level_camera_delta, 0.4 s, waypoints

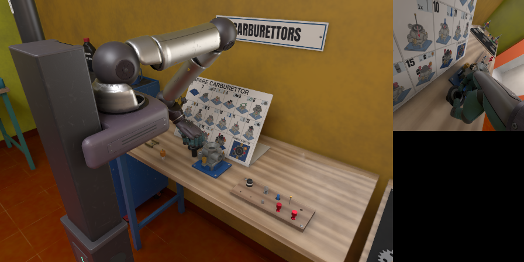R -24 613 960, 0 100 0, 90 0 -43, 10, tips 17 28 107, 18 62 109, 6 44 74, -10 40 66, -22 39 59. Base. Camera 657, -1 48 87, 100 2 0

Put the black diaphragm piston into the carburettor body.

R500500500500500500490t500504498i501496497m500500497r500500497l501500497
